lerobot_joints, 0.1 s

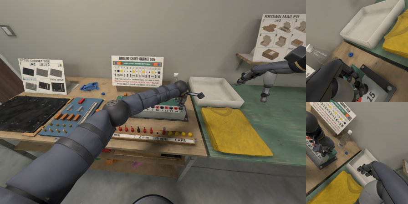R joints 1 113 13 108 108 -59 13, 480 -400 336, 0 0 -100, 98 17 0, 96, tips 15 -12 123, 21 106 124, 4 106 125, -13 107 122, -28 104 102. L joints 80 -13 -84 48 55 -59 40, 635 -196 108, 0 -1 -100, -89 46 0, 10, tips 15 -33 124, 20 -60 126, 4 -56 125, -12 -51 122, -27 -53 109. Torso joints 661. Base. Camera 134 -1 580, 75 0 -66, -1 -100 0
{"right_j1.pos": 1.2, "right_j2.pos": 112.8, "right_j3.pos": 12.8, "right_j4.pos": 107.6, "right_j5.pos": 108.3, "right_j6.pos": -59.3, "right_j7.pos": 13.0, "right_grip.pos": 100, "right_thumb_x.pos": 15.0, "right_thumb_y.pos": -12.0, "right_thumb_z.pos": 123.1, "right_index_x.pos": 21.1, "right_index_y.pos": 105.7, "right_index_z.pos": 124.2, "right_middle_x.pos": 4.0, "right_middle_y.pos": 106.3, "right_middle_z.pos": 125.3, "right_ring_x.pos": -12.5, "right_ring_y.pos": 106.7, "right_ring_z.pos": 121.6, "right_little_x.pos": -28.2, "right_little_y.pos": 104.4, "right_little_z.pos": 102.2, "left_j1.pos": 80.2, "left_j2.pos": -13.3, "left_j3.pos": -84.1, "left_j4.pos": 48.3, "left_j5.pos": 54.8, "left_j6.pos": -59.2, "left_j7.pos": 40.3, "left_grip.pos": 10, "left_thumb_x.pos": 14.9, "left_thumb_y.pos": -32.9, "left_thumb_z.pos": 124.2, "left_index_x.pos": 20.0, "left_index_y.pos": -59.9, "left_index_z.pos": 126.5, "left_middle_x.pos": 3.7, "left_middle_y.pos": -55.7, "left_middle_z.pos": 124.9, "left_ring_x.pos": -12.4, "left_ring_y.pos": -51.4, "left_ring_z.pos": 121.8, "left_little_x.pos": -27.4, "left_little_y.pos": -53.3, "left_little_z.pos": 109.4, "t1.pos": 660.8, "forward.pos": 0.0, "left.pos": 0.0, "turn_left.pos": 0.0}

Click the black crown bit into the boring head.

{"right_j1.pos": 1.0, "right_j2.pos": 112.8, "right_j3.pos": 12.8, "right_j4.pos": 107.5, "right_j5.pos": 108.3, "right_j6.pos": -59.3, "right_j7.pos": 12.9, "right_grip.pos": 100, "right_thumb_x.pos": 14.9, "right_thumb_y.pos": -12.0, "right_thumb_z.pos": 123.1, "right_index_x.pos": 21.1, "right_index_y.pos": 105.6, "right_index_z.pos": 124.3, "right_middle_x.pos": 3.9, "right_middle_y.pos": 106.3, "right_middle_z.pos": 125.3, "right_ring_x.pos": -12.6, "right_ring_y.pos": 106.7, "right_ring_z.pos": 121.6, "right_little_x.pos": -28.2, "right_little_y.pos": 104.3, "right_little_z.pos": 102.2, "left_j1.pos": 80.0, "left_j2.pos": -13.4, "left_j3.pos": -84.1, "left_j4.pos": 48.0, "left_j5.pos": 54.7, "left_j6.pos": -59.0, "left_j7.pos": 40.1, "left_grip.pos": 0, "left_thumb_x.pos": 18.0, "left_thumb_y.pos": -54.0, "left_thumb_z.pos": 116.9, "left_index_x.pos": 19.6, "left_index_y.pos": -42.4, "left_index_z.pos": 120.1, "left_middle_x.pos": 4.3, "left_middle_y.pos": -50.1, "left_middle_z.pos": 122.2, "left_ring_x.pos": -12.4, "left_ring_y.pos": -51.3, "left_ring_z.pos": 121.8, "left_little_x.pos": -27.0, "left_little_y.pos": -53.6, "left_little_z.pos": 109.3, "t1.pos": 660.8, "forward.pos": 0.0, "left.pos": 0.0, "turn_left.pos": 0.0}
